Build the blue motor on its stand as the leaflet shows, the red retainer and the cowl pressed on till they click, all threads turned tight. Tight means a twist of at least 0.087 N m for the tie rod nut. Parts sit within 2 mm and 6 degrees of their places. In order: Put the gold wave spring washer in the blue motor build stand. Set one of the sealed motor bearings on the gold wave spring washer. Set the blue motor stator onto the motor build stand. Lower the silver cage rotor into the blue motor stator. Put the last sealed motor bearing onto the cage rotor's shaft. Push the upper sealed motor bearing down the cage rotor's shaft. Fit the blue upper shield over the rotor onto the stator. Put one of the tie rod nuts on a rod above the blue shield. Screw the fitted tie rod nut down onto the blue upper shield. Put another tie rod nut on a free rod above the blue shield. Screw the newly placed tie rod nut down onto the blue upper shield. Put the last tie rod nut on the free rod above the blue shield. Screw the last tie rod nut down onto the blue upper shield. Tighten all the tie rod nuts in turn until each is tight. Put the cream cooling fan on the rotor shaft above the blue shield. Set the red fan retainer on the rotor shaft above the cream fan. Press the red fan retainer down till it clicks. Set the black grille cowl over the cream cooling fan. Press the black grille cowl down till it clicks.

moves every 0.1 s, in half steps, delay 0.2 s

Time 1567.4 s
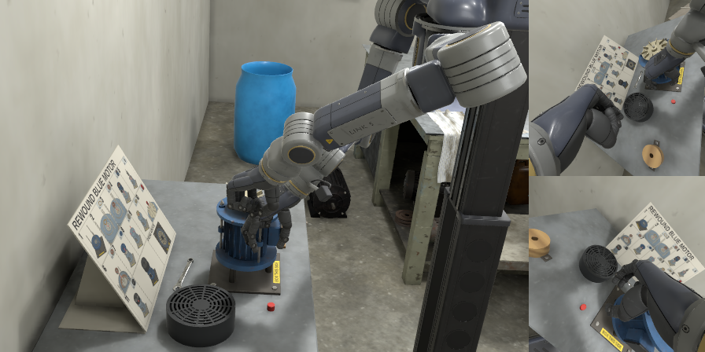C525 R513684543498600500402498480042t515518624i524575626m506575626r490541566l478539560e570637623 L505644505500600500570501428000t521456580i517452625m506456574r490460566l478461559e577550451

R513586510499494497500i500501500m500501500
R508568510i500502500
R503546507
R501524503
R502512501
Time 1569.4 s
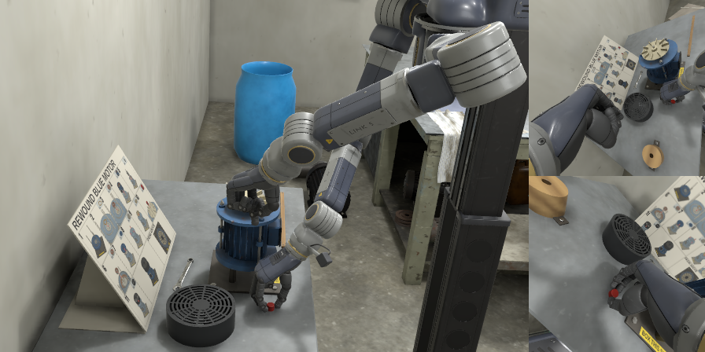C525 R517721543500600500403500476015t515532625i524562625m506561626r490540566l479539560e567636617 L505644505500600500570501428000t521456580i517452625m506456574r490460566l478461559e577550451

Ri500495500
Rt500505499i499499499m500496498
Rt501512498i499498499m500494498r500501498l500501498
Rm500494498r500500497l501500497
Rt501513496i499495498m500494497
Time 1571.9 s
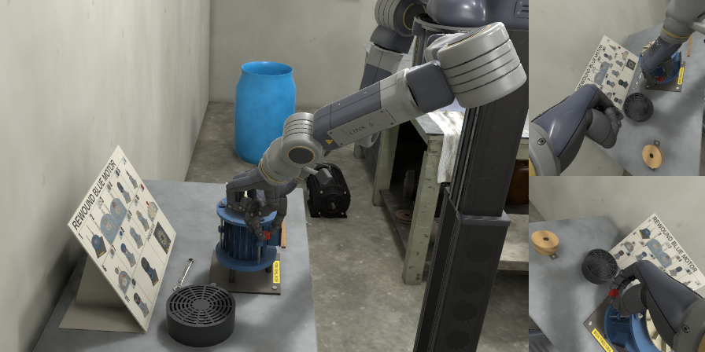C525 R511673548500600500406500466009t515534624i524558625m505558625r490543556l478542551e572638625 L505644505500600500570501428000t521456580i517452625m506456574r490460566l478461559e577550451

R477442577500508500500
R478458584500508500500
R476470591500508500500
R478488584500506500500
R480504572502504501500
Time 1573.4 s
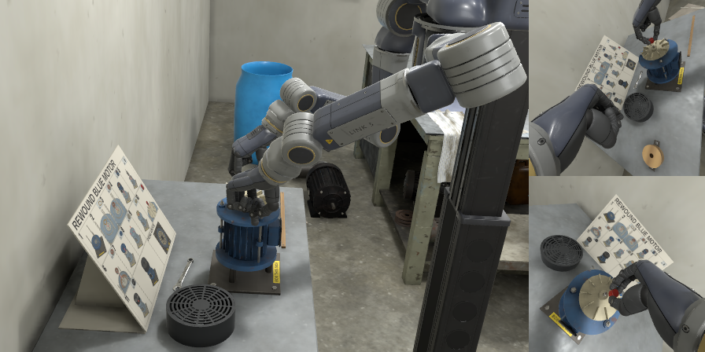C525 R500661581500600500403500476009t515534624i524558625m505558625r490543556l478542551e584640631 L505644505500600500570501428000t521456580i517452625m506456574r490460566l478461559e577550451

R511508490501500510500
R509508493500500507500i499495498
hold
hold
hold
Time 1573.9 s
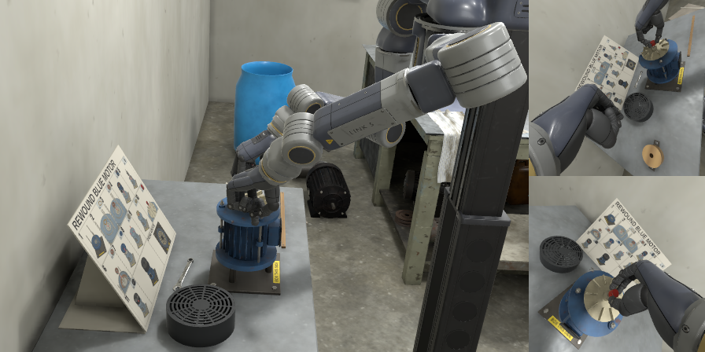C525 R502663579494600501403495476009t515533624i524558625m505558625r490543556l478542551e587640632 L505644505500600500570501428000t521456580i517452625m506456574r490460566l478461559e577550451

hold
hold
R501500503
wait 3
R503500502502500501500
hold
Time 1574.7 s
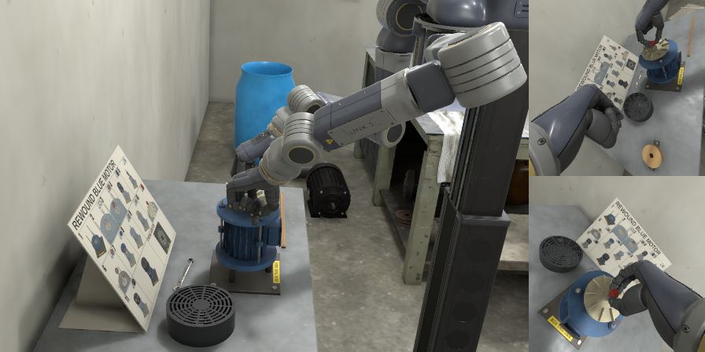C525 R501663579494600501403495476009t515533624i524558625m505558625r490543556l478542551e588640632 L505644505500600500570501428000t521456580i517452625m506456574r490460566l478461559e577550451

R504502500
R502504501
R502504501
R502504504
R502506504
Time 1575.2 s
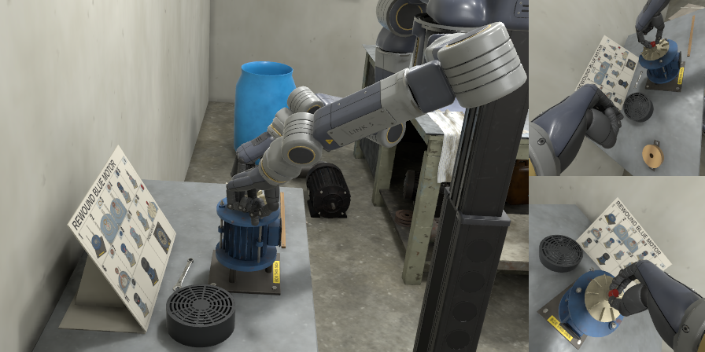C525 R501664579494600502403495475009t515533624i524558625m505558625r490543556l478542551e588640632 L505644505500600500570501428000t521456580i517452625m506456574r490460566l478461559e577550451

R502506504
R503508502
R502506501
hold
R503500502
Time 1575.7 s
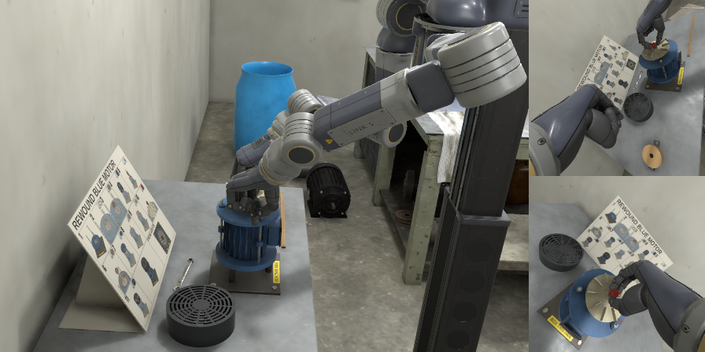C525 R501665579494600502403495476009t515533624i524558625m505558625r490543556l478542551e589640632 L505644505500600500570501428000t521456580i517452625m506456574r490460566l478461559e577550451

hold
hold
Rt502510497
hold
hold
hold
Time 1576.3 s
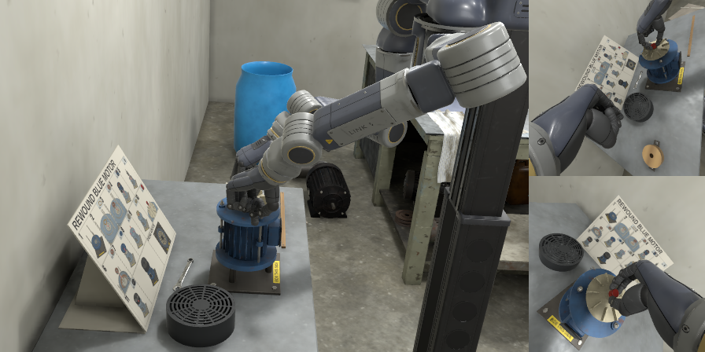C525 R501666579494600502403494476009t515533624i524558625m505558625r490543556l478542551e589640632 L505644505500600500570501428000t521456580i517452625m506456574r490460566l478461559e577550451

hold
Rt500505499i499497499m500497499
Rt499500500i500499500m500499500
Rt500498500i500501500m500501500
Rt500497500i500503500m500503500
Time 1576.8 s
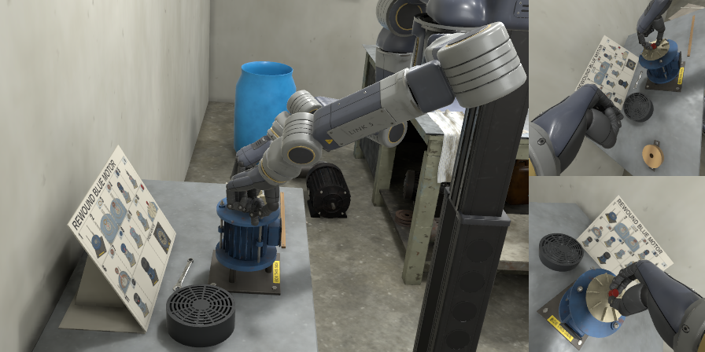C525 R501666579494600502403495476010t515533624i524558625m506558625r490543556l478542551e589640632 L505644505500600500570501428000t521456580i517452625m506456574r490460566l478461559e577550451

Rt500496500i500504500m500504500
Rt500496500i500506500m500507500r500499502l500499501
Rm500506499r500497503l500500503
Rr500498506l500499503
Rm501501500r500499504l501498506
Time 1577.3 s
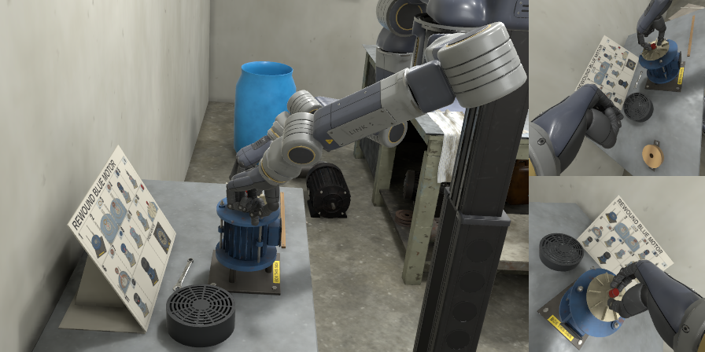C525 R502666579494600502403495476021t515528624i524564625m506564626r490542557l478541551e589640632 L505644505500600500570501428000t521456580i517452625m506456574r490460566l478461559e577550451

Rr500500503
R502490501r500500502l500500503
R503476502r500500502l500500502
R503476502r500500502
R503488502r500500502
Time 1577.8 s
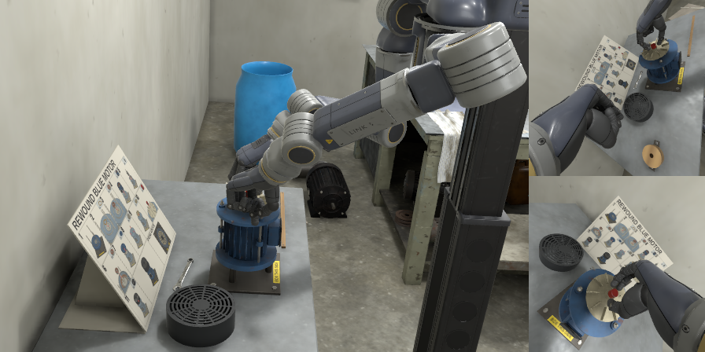C525 R502665579494600502403495476024t515527624i524566625m506567625r490541562l478540558e588640632 L505644505500600500570501428000t521456580i517452625m506456574r490460566l478461559e577550451

Rr500500502l501500501
hold
Rr500500502
Rt500504500i500496500m500495500
R501498503
Rt500504500i500496500m500495500
Rt500503500i500496500m500495500l500499500
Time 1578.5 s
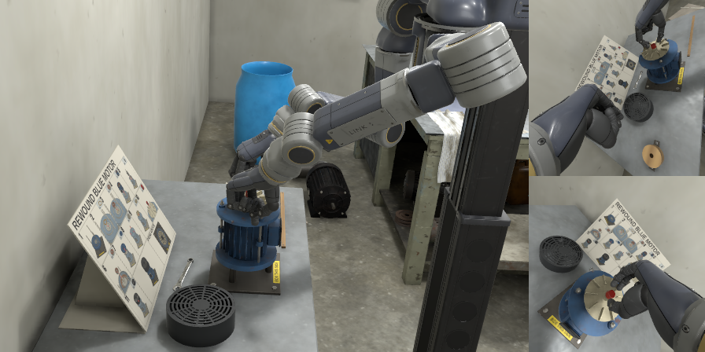C525 R502662579494600502403495476022t515528624i524565625m506566625r490540566l479540559e587640632 L505644505500600500570501428000t521456580i517452625m506456574r490460566l478461559e577550451

Rt500503500i500496500m500495500
Rt500503500i500496500m500495500
Rt500503500i500496500
Rt500504500
Rt500502500i499500500
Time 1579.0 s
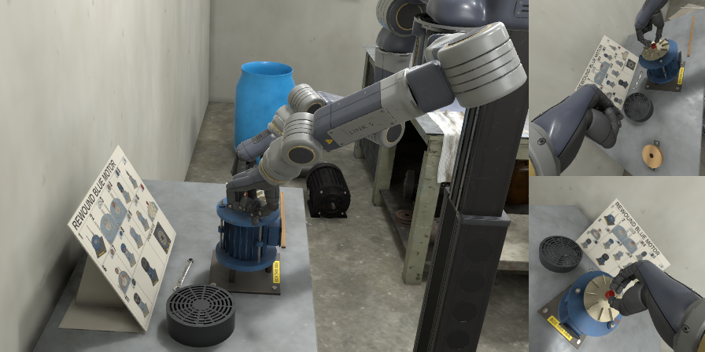C525 R502662579494600502403495476009t515533624i524558625m506557625r490540566l479539559e587640632 L505644505500600500570501428000t521456580i517452625m506456574r490460566l478461559e577550451

Rt500504499i499498499m500497499r500500499
Rt500501500i500499500m499500500
Rt500504499i500498500m500498499
Rt501509497i499496499m500496498r500500497l500501498
Rt501515494i498493497m500493496l501500497
R501500503t499497502i500502501m500502501r500500501l500500501
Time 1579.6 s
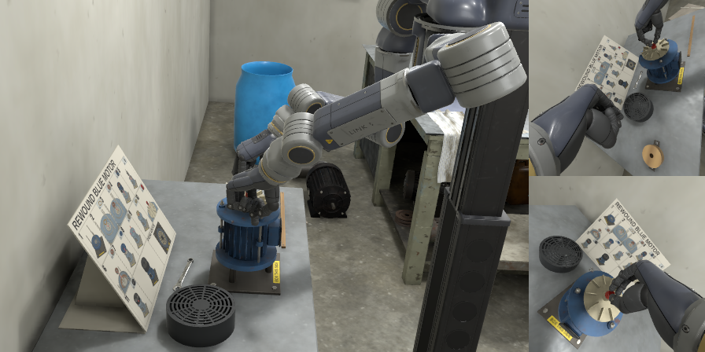C525 R502662579494600502403495476002t515538624i524555625m506555625r490540566l479539559e587640632 L505644505500600500570501428000t521456580i517452625m506456574r490460566l478461559e577550451

Ri501503501l500500502
Rl500500502
Rt500498500
hold
hold
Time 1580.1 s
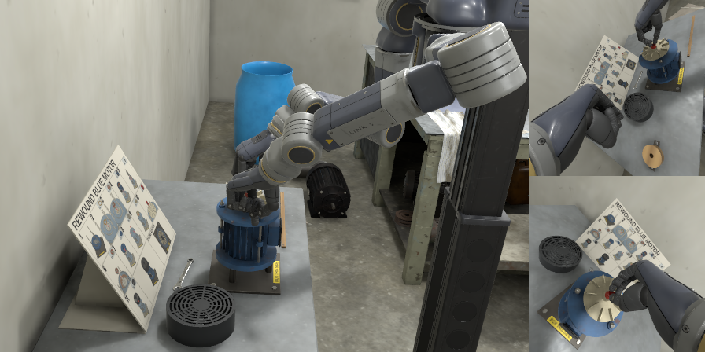C525 R501662579494600502403495476002t515538624i524556625m506555625r491540566l479539560e587640632 L505644505500600500570501428000t521456580i517452625m506456574r490460566l478461559e577550451

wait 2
R502504501
R502508501
R503510502
R503512502
R502516504t501500501m500502501
R502520504
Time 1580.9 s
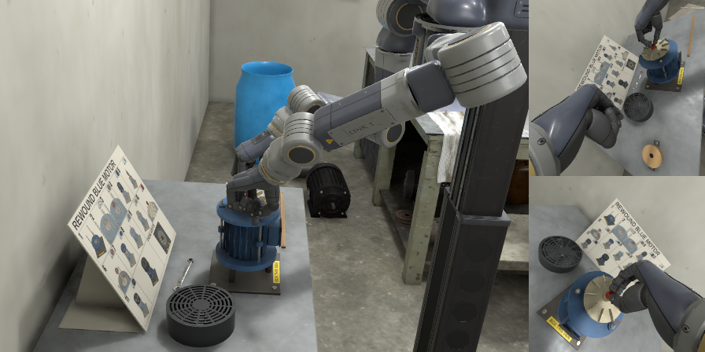C525 R501663579493600502403494476002t515538624i524556625m506555625r491540566l479539560e587640632 L505644505500600500570501428000t521456580i517452625m506456574r490460566l478461559e577550451

R503520502
hold
hold
Rt501499500m500503502
R503510502t501490500i500508500m500512502
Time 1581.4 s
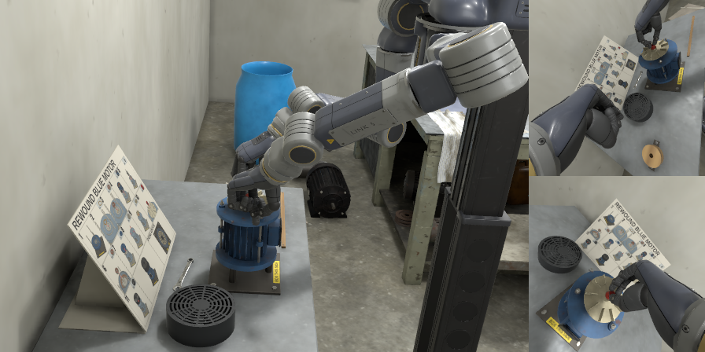C525 R501663579493600501403493476002t514539625i524556625m506555624r491540566l479539560e587640632 L505644505500600500570501428000t521456580i517452625m506456574r490460566l478461559e577550451

R503494502t501488500m501514502
R503470502t501486500i500507500m501515502
R501446503t500494500m500507500
R503452502t500501500m500498499
R505476503m500495499
hold
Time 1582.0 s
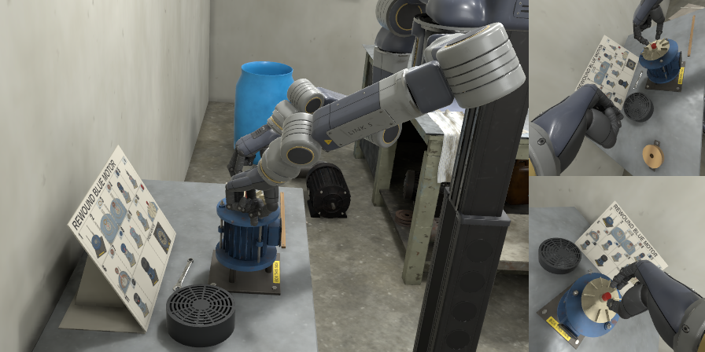C525 R501657579494600502403495476025t515526624i524564625m507569626r491540566l479539560e584640631 L504644505500600500570501428000t521456580i517452625m506456574r490460566l478461559e577550451

hold
hold
hold
hold
R501500503
